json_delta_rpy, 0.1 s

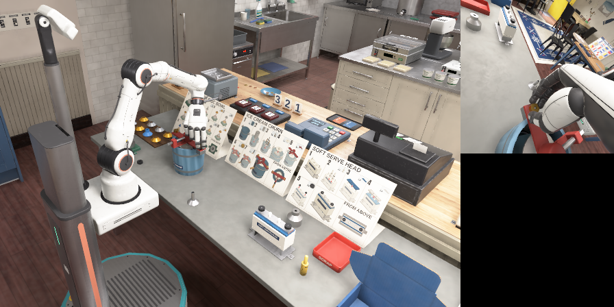R 511 -2 196, 1 -1 -100, -69 -72 0, 15, tips 20 48 176, 34 84 177, 9 84 177, -14 58 80, -31 59 73. Base. Camera -504 -1229 1133, 60 60 -53, 72 -69 4

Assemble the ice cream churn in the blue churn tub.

{"arm": {"position": {"x": 0.5, "y": 0.2, "z": -0.3}, "rotation": {"roll": 0.0, "pitch": 0.1, "yaw": -12.7}, "grip": 0.00, "middle": {"middle_x": -0.5, "middle_y": 1.2, "middle_z": 0.4}}}
